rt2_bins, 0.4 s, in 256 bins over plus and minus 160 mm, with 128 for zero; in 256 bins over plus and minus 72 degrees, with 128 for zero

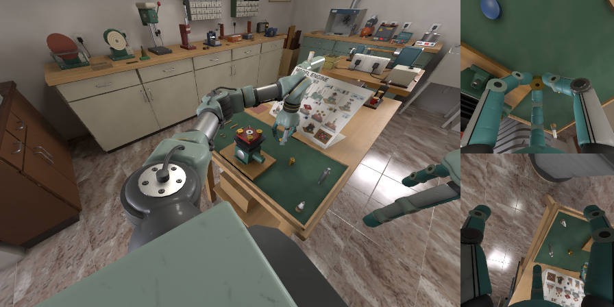R 383 -3 292, 0 0 -100, 0 100 0, 142, tips 0 -82 147, 71 41 147, -71 41 147. L 541 404 98, 1 -1 -100, 98 -21 1, 18, tips 0 17 146, 14 -8 146, -15 -9 147. Base. Head 59 45. Camera 69 72 539, 37 61 -70, 85 -52 0

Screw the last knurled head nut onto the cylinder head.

0 128 128 128 128 128 128 0 128 128 128 128 128 128 128 128 128 114 138 155 128 128 181 249 128 128 128 128 128 128 128 128 128 128 128 128 128 128
